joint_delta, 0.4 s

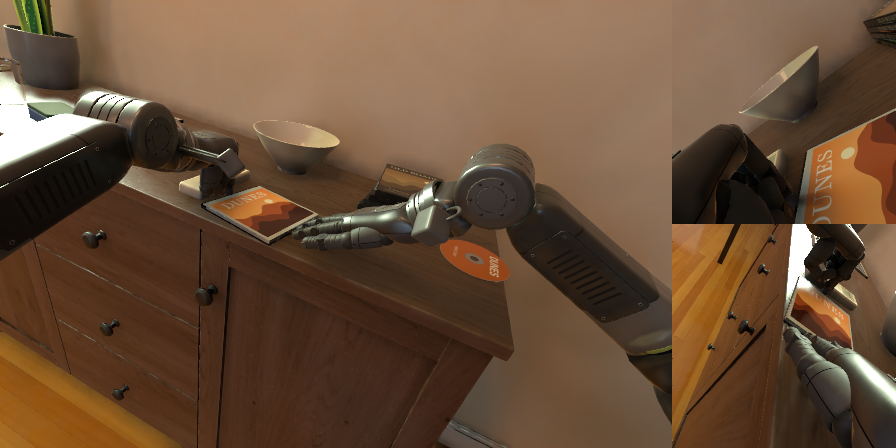R joints 120 60 -66 102 87 -74 12, 632 -255 -10, 5 3 -100, 86 51 6, 30, tips 55 104 74, 27 144 97, 4 153 102, -18 145 97, -39 120 89. L joints 126 -9 -81 25 90 -37 -4, 859 -118 17, 36 -27 -89, -71 54 -45, 0, tips 21 -44 80, 18 -46 124, 6 -43 74, -10 -40 66, -22 -39 60. Torso joints 20. Camera 336 -42 263, 77 -44 -47, -39 -90 21

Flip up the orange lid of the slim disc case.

R492484495486489509500499i500500500r500500500l500502497 L480504494513486515510500t500500499i499497501m500500500r500500500l500501500
